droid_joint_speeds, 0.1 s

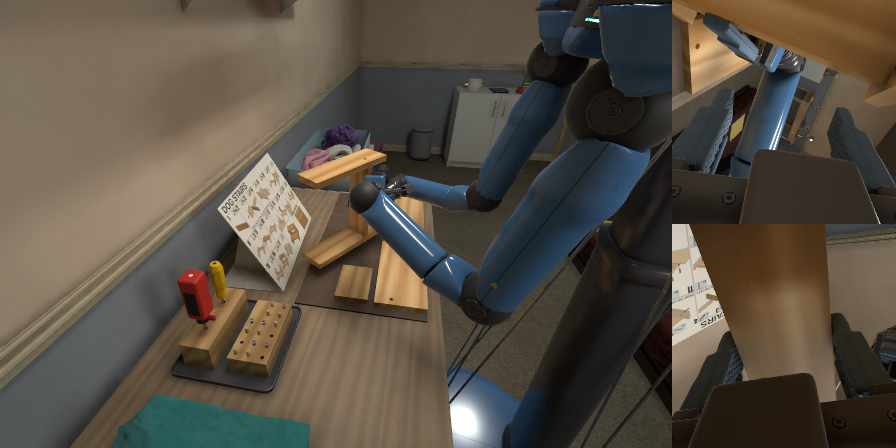R joints 33 8 74 87 -97 81, 511 -233 155, 44 90 -3, -90 44 -2, 72. L joints -27 7 106 57 -73 40, 437 -170 249, 5 -93 -37, 12 -36 92, 80. Torso joints 712. Base. Camera 254 707 681, 29 -80 -52, -94 -34 0

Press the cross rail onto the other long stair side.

[0.00, 0.10, -0.47, -0.03, 0.01, -0.35, 0.34, 0.00, 0.17, 0.28, -0.20, -0.32, 1.10, 0.15, -0.001, 0.000, 0.000, 0.00]
